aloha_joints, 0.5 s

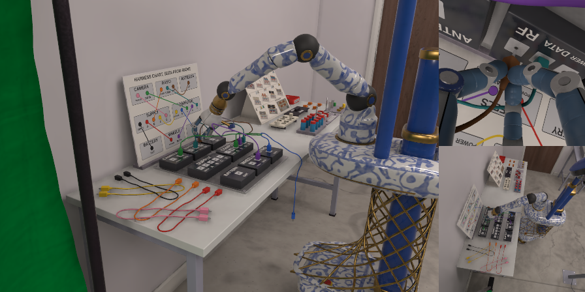R joints -57 50 -36 87 11 25 -57, 632 270 883, 52 -7 -85, 9 100 -3, 6, tips 0 -14 146, 4 2 143, -13 9 146. Torso joints 509. Base. Camera -192 1474 1375, 49 -80 -34, -85 -52 0
[-0.987, 0.868, -0.623, 1.526, 0.188, 0.438, -0.992, 0.05, 0.000, -0.014, 0.146, 0.004, 0.002, 0.143, -0.013, 0.009, 0.146, 0.509, 0.000, 0.000, 0.000]

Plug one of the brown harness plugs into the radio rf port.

[-0.978, 0.881, -0.611, 1.525, 0.192, 0.427, -0.993, 0.00, 0.000, -0.002, 0.141, -0.003, -0.001, 0.139, 0.002, -0.001, 0.137, 0.509, 0.000, 0.000, 0.000]
